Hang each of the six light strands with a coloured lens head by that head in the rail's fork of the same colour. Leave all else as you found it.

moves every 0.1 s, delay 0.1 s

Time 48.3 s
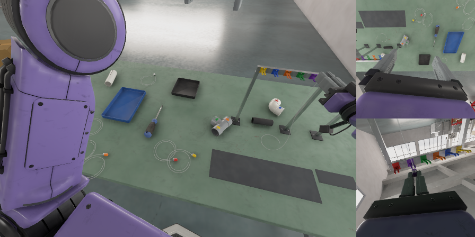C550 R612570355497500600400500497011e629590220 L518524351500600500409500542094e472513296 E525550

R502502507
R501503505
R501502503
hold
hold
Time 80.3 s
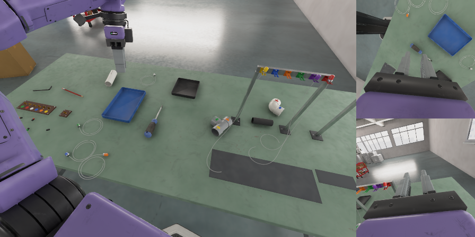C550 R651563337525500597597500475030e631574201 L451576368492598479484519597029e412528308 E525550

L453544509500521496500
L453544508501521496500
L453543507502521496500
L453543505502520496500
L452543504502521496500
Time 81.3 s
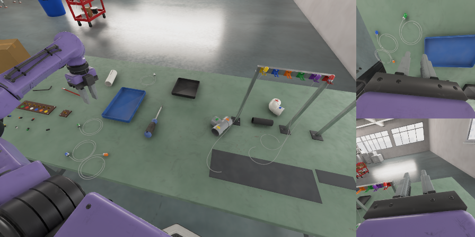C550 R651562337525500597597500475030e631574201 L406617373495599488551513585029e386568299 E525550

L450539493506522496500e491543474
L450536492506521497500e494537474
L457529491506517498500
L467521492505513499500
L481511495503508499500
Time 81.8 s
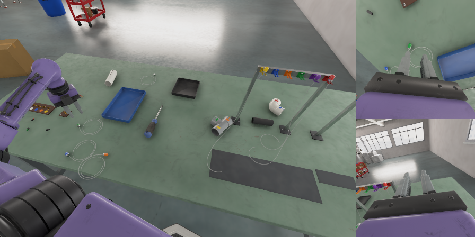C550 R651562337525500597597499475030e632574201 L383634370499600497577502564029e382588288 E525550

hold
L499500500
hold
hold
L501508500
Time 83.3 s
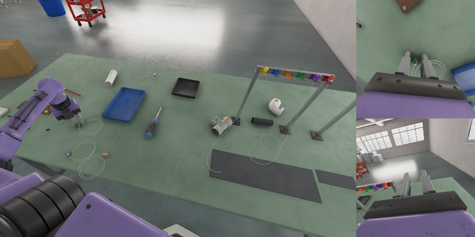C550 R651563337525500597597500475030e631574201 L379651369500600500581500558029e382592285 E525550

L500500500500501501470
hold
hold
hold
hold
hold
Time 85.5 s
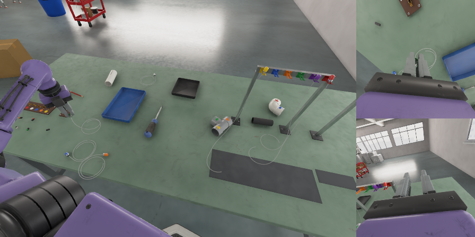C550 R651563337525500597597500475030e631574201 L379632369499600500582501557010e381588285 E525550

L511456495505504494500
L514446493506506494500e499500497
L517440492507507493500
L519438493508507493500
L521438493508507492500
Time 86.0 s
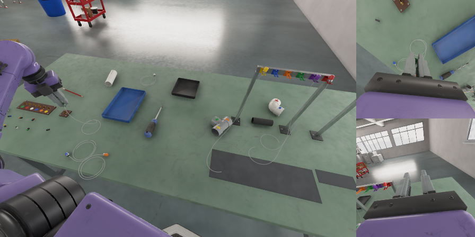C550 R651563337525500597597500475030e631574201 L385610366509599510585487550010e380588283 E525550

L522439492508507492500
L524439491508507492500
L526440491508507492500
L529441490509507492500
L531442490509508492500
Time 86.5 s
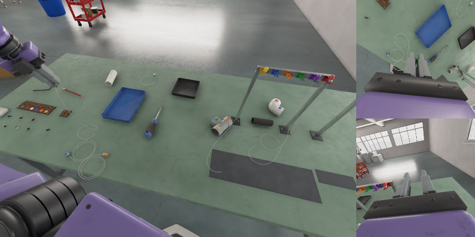C550 R651563337525500597597500475030e631574201 L396581362523595522588470538010e379582284 E525550

L533443489509508492500
L535444489510508492500
L537446489510507492500
L539447488511507492500
L541449487511507492500
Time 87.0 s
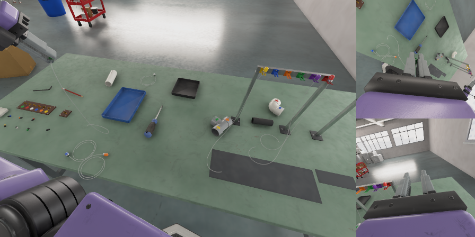C550 R651563337525500597597500475030e631574201 L412555357537587533587455521010e380574288 E525550

L544452486511507492500
L546455485511507493500
L549457485512507493500
L551460484513507493500
L553464484513506493500
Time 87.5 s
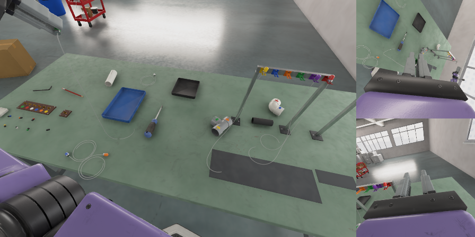C550 R651563337525500597597500475030e631574201 L433533351550575543582443502010e382567293 E525550

L555468483513506493500
L557471483513506493500
L559475482513506493500
L560479481513505494500
L561484481513504494500
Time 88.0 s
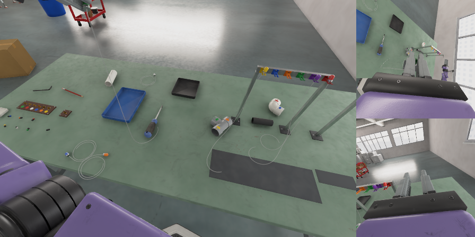C550 R651563337525500597597500475030e631574201 L460519343562559552576437482010e385559297 E525550

L561488481513504495500
L561492481513504495500
L562496482512504496500
L562500482512503496500
L562504482512502497500e521479515
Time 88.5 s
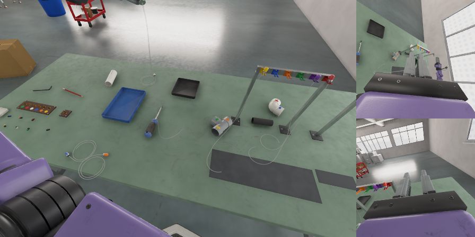C550 R651563337525500597597500475030e631574201 L488515334568544559570438465010e390551301 E525550

L562507483513502497500
L562510484512502497500
L561513486512501498500
L560516487512501499500
L560518489512500499500e543474516
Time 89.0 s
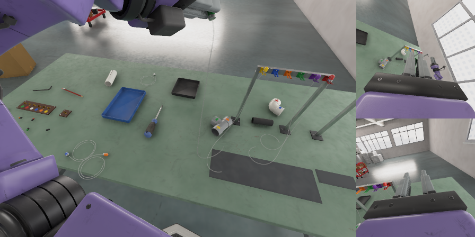C550 R651562337525500597597500475030e631574201 L517518326571530564567443452010e402539308 E525550

L560520491512500499500e549476515
L559522494511499500500e553478514
L558525497511499501500e556480511
L557526500511499501500e559484509
L557528503512498502500e561489507
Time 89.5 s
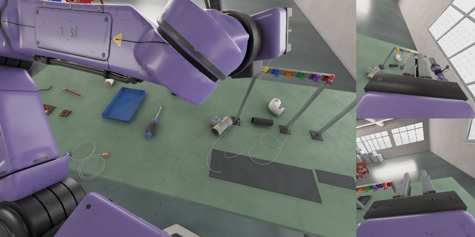C550 R651563337525500597597500475030e631574201 L545528323570518569568454443010e425527314 E525550

L556529508512497502500e562496506
L554530512512497503500
L552531517511497503500
L550532522511497504500
L548533526511496505500e553516501
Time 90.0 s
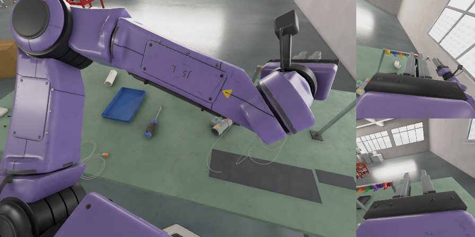C550 R651563337525500597597500475030e631574201 L571542327567508574572468439010e454525316 E525550

L546533529511496506500e550520500
L543534533510496506500e547523498
L540535536510495507500e543524495
L537536538510495508500e542526494
L533537537510495508500e539528493
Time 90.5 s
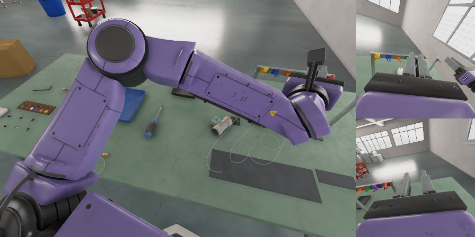C550 R651562337525500597597500475030e631574201 L592558342561502579579486440010e477533315 E525550

L526533531508496508500e532525493
L518527523506496506500e524521493
L508515513504498504500e513513497
L502507506e505506499
hold
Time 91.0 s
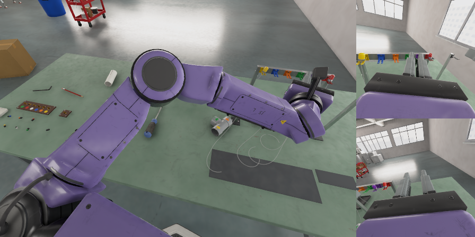C550 R651563337525500597597500475030e631574201 L602570352556500583583500444010e491544312 E525550

hold
hold
L499500501
hold
hold
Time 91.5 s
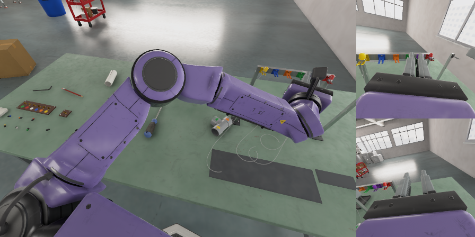C550 R651563337525500597597500475030e631574201 L602570353556500583583500444010e491544312 E525550

hold
L500500503
L500500507
L501500509
L501500510
L502500510
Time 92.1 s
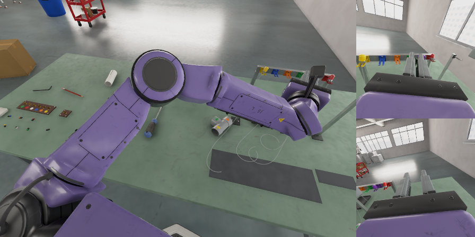C550 R651563337525500597597500475030e631574201 L602570355556500583583500444010e491544312 E525550

L502500510
L502500510
L502501509
L502502507
L501503506
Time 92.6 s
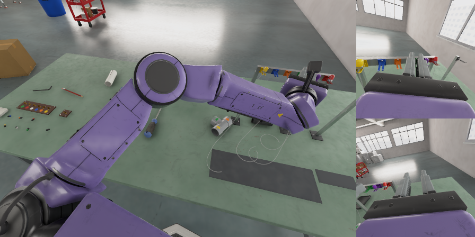C550 R651563337525500597597500475030e631574201 L603570360556500583583500444010e492545312 E525550

hold
L500501501
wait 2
L500501500
L500502500500500500511
hold
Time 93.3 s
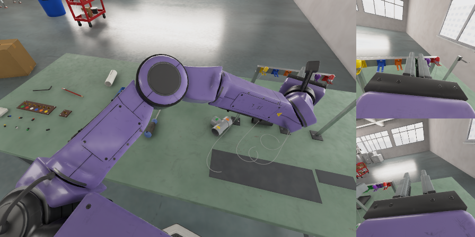C550 R651562337525500597597500475030e631574201 L603571361556500583583500444010e492546312 E525550

hold
hold
hold
hold
hold
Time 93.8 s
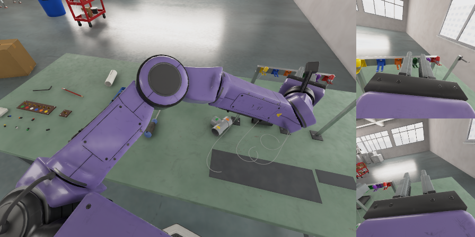C550 R651562337525500597597500475030e631574201 L603571361556500583583500444021e492546312 E525550

hold
hold
hold
hold
L497498495
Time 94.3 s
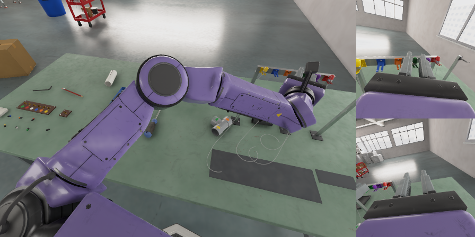C550 R651562337525500597597500475030e631574201 L603571361556500583583500444021e492546312 E525550

L492497488e493496504
L485496478e488491506
L478497473499499500508e485488506
L471503478493496500500e482487507
L465510488487493499500e479491510
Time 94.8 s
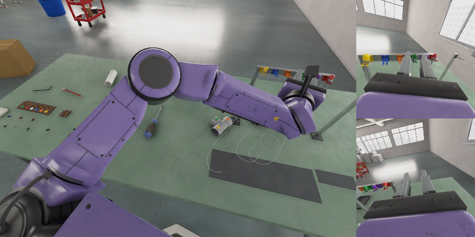C550 R651563337525500597597500475030e631574201 L599571354556500583583500444029e488543314 E525550

L460515496482491498500e476494513
L457518498481490498500e474495513
L454518498480489498500e473496513
L452519498481488497500e473497512
L451519499481487496500e471497511
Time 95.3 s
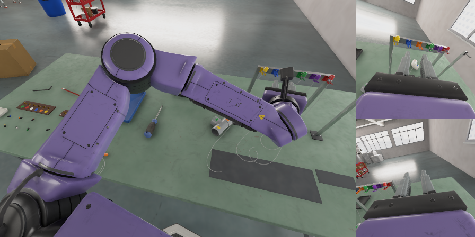C550 R651563337525500597597500475030e631574201 L580577350546521587589485457029e477540319 E525550

L451520500481487496500e470498510
L450520501481487496500e468498510
L448521501481486495500e466499509
L447522501482486495500e465500508
L446522500483486495500e463502507
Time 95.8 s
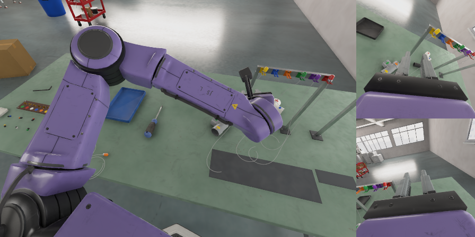C550 R651563337525500597597500475030e631574201 L557586350531544584593469482029e462539324 E525550

L446522500483485494500e460503506
L445523501483485494500e458504504
L445523502483485494500e456506502
L444523501484485494500e454509500
L443524501484484494500e452512498
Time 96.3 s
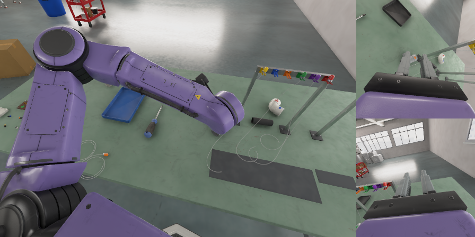C550 R651563337525500597597500475030e631574201 L532596350519563575590458512029e443540327 E525550

L443525501485483494500e450516496
L442524501485483494500
L442524500485483494500
L442524499485484493500
L442525499485483493500
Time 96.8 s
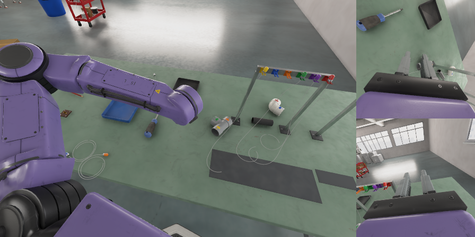C550 R651563337525500597597500475030e631574201 L506607350509578562578456544029e419548324 E525550

L442525498486483494500
L441524498486483495500
L441524496486483495500
L441524495486482494500
L442524494486482495500
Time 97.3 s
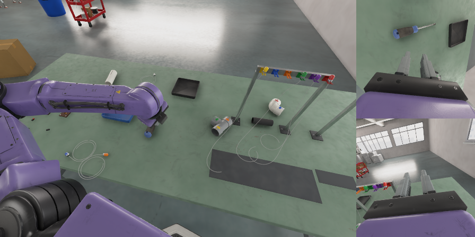C550 R651563337525500597597500475030e631574201 L479618349504590544558462572029e395561310 E525550

L442524492486482495500
L443523490486482496500
L444522487486482496500e480532451
L445521484486482497500e485525453
L446521479486482498500
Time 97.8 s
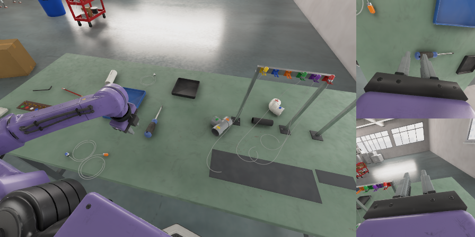C550 R651563337525500597597500475030e631574201 L453629345502597525532476592029e380579288 E525550

L449519473486482499500
L453516468486482500500
L463511467488485501500
L474507470491489502500
L486503481494493501500
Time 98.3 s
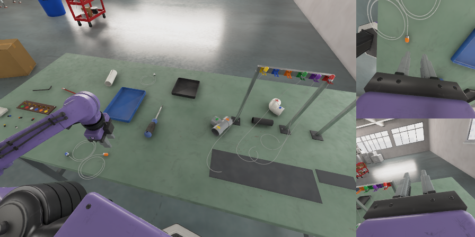C550 R651562337525500597597499475030e632574201 L431636333501600504505495600029e377587266 E525550

L494501492497497501500
hold
L500501500
hold
L500502499
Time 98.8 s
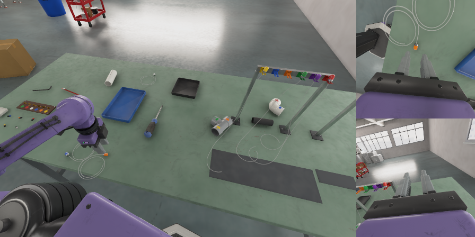C550 R651562337525500597597500475030e631574201 L427637328500600500499500600029e376587262 E525550

L500508499
L500516498
L500522498e502509495
L500523499501501500500e502509495
L500522500e502507497
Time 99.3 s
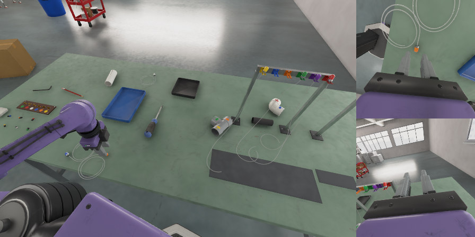C550 R651562337525500597597500475030e631574201 L427642328500600499499501600029e376588261 E525550

L500519500e501504499
L500515500
L500511500
hold
hold
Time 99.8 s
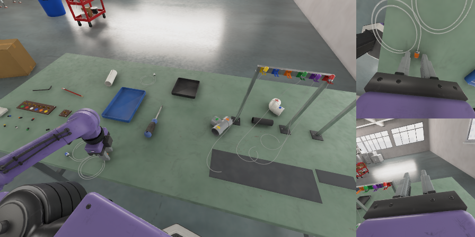C550 R651562337525500597597499475030e631574201 L427650328500600500500500600029e377590261 E525550

hold
L500501500500500500471
hold
hold
hold
